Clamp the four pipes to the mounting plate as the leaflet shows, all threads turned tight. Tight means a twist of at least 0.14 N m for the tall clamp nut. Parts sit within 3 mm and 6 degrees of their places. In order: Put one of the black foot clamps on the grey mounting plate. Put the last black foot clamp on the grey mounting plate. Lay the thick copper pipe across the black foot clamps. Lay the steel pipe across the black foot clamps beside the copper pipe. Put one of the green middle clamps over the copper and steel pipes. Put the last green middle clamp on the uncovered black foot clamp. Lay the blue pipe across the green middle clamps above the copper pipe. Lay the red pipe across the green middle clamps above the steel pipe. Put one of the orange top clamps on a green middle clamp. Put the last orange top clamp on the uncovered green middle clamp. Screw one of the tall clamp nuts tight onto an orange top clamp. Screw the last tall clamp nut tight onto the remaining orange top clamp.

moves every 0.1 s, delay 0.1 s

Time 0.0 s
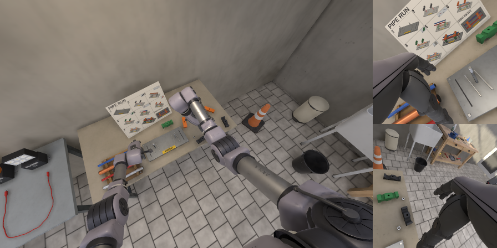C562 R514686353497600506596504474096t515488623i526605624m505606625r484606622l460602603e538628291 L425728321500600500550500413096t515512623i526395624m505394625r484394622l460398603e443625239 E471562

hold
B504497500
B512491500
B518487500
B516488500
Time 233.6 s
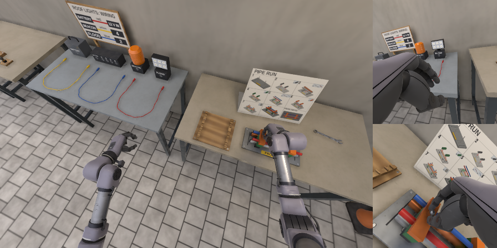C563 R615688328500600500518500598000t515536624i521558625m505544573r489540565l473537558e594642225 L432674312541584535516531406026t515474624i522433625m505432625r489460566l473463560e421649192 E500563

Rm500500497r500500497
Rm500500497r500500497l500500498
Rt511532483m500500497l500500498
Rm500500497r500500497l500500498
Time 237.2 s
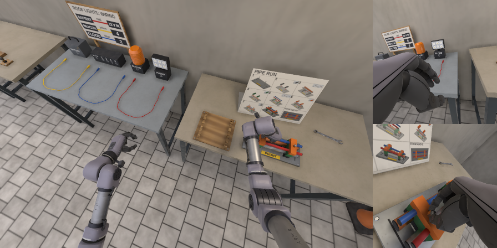C563 R614688328500600501599500511000t511538623i521556624m505545563r488543556l472540551e571642245 L432674312541584535516531406026t515474624i522433625m505432625r489460566l473463560e421649192 E500563

hold
R500500500500500500500t518535481i498467480
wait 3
Rt517534482i498468481
Rt510517494i499483493
Rt500499500i500499500
Ri500501500
hold
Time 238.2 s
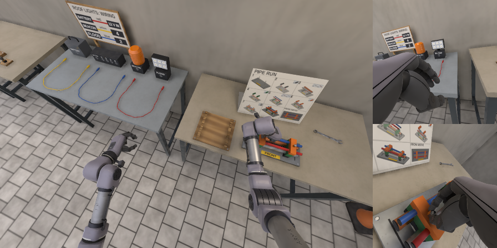C563 R614688328500600501599500512000t510537623i521556625m505545563r488543556l472540551e571642245 L432674312541584535516531406026t515474624i522433625m505432625r489460566l473463560e421649192 E500563

Rt502500500i500501500
Rt501499500
Rt502494500i500505500m500500501r500500501l500500501
Rt504490500i501510499m500499505r500499505l500499504
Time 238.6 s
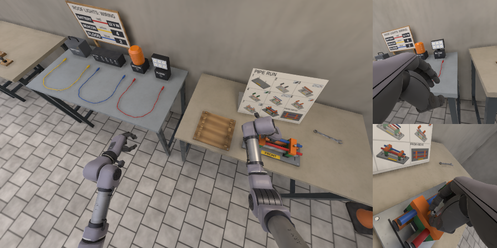C563 R614688328500600501599500511004t510533623i522560625m505545563r488543556l472540551e571642245 L432674312541584535516531406026t515474624i522433625m505432625r489460566l473463560e421649192 E500563

Rt504491501i501510500m500500506r500497506l501497506
Rt503496501i501504501m500500506r500498507l501498506
Ri500499501m500500506r500499505l500499504
Rm500499505
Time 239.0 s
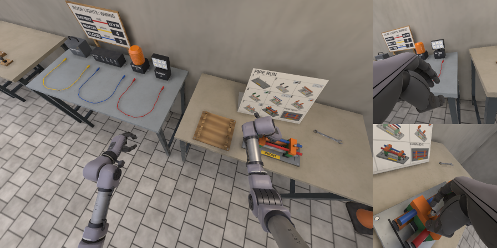C563 R614688328500600501599500511016t515525624i522568626m505544570r489540563l473538557e571642245 L432674312541584535516531406026t515474624i522433625m505432625r489460566l473463560e421649192 E500563

R500493499500501500500t500501500r500500502l500500501
R501483498l500500501
R498474494504502500500
R494468487511502501500
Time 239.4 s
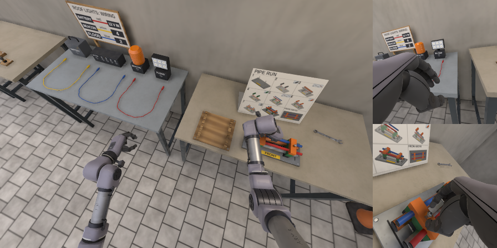C563 R614684328500600501599500510014t515526624i522567626m505543574r489540566l473538559e571642245 L432674312541584535516531406026t515474624i522433625m505432625r489460566l473463560e421649192 E500563

R485471474515502501500
R477477462517503501500
R471482456518503501500
R469483454519503501500
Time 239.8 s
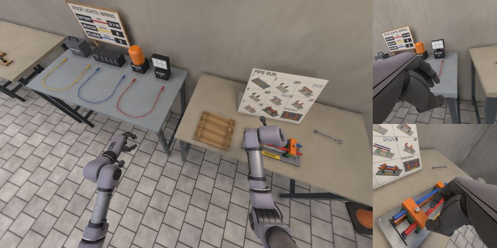C563 R606671315499597526600499506013t515526624i522566626m505543574r489540566l473538559e570650223 L432674312541584535516531406026t515474624i522433625m505432625r489460566l473463560e421649192 E500563

R471484456518503501500
R474486460516503501500
R478488468513502501500
R482491475511501501500
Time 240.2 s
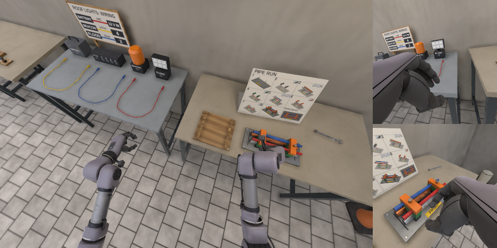C563 R595665299499588547600500502013t515526624i522566626m505543574r489540566l473538559e558653201 L432674312541584535516531406026t515474624i522433625m505432625r489460566l473463560e421649192 E500563

R489494484507501501500
R495498492
R499500499501500500500
hold
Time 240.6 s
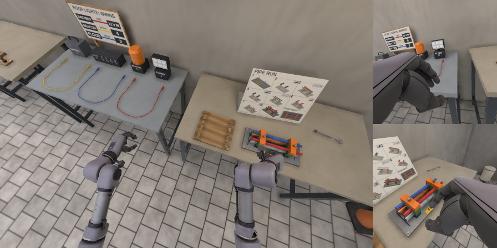C563 R592663295499585553600500501013t515526624i522566626m505543574r489540566l473538559e553652194 L432674312541584535516531406026t515474624i522433625m505432625r489460566l473463560e421649192 E500563

hold
hold
hold
hold
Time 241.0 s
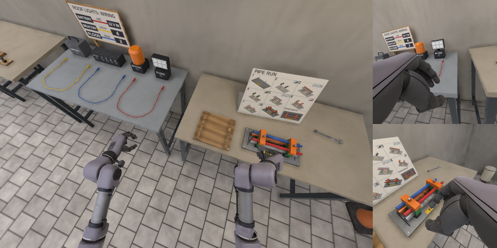C563 R592663295499585553600500501013t515526624i522566626m505543574r489540566l473538559e553652194 L432674312541584535516531406026t515474624i522433625m505432625r489460566l473463560e421649192 E500563

hold
hold
hold
hold
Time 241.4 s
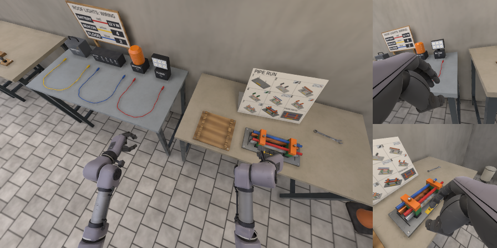C563 R592663295499585553600500501013t515526624i522566626m505543574r489540566l473538559e553652194 L432674312541584535516531406026t515474624i522433625m505432625r489460566l473463560e421649192 E500563

hold
hold
hold
hold
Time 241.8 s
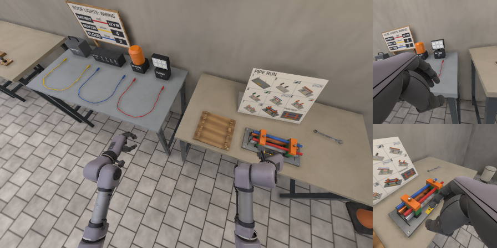C563 R592663295499585553600500501013t515526624i522566626m505543574r489540566l473538559e553652194 L432674312541584535516531406026t515474624i522433625m505432625r489460566l473463560e421649192 E500563

done
